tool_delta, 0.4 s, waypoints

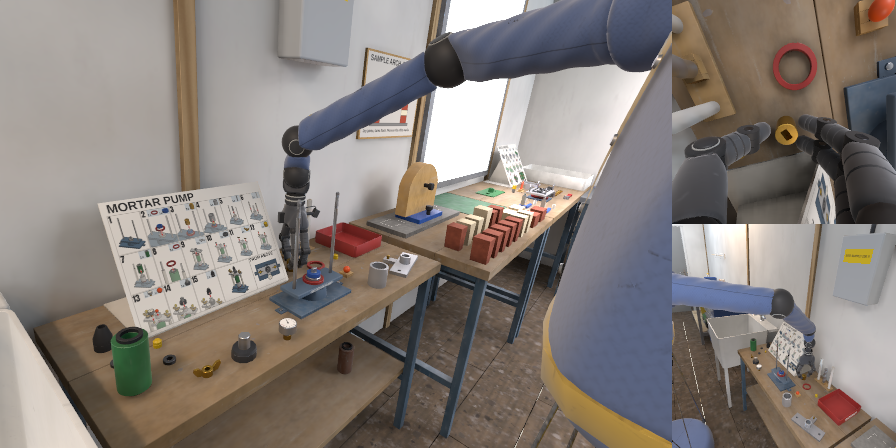R -93 491 1060, 0 100 -1, 51 -1 -86, 35, tips 0 -29 177, 15 28 178, -15 28 178. Base. Camera 528, 3 33 94, 100 -9 0

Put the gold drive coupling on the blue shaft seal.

R500501501500500500493t500505500i500495500m500495500 B500500500
